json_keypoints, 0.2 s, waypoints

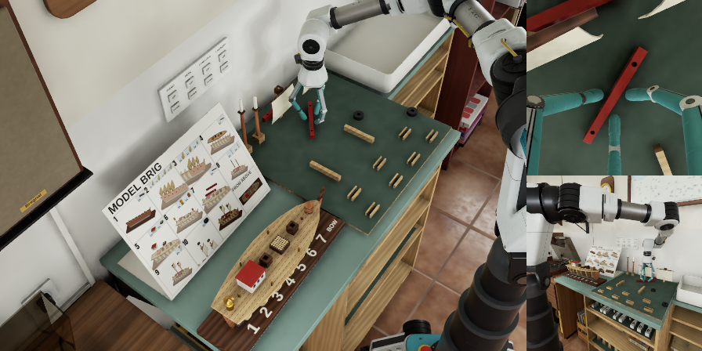R 425 -608 851, 0 0 -100, -100 -2 0, 33, tips 0 -23 199, 20 12 199, -19 12 200. Base. Camera 458 686 2112, 7 -64 -76, -100 -4 -6
{"arm": {"points": [425.0, -608.3, 971.2, 451.2, -607.8, 851.1, 398.5, -609.0, 851.2], "thumb": [0.0, -22.7, 199.5], "index": [19.7, 11.8, 199.3], "middle": [-19.4, 11.6, 199.6]}, "base": [0.0, 0.0, 0.000]}

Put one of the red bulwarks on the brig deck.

{"arm": {"points": [425.1, -607.9, 963.9, 451.4, -607.5, 843.9, 398.8, -608.7, 843.9], "thumb": [0.0, -23.0, 199.3], "index": [19.6, 11.9, 199.3], "middle": [-20.0, 11.3, 199.5]}, "base": [0.0, -0.2, 0.000]}
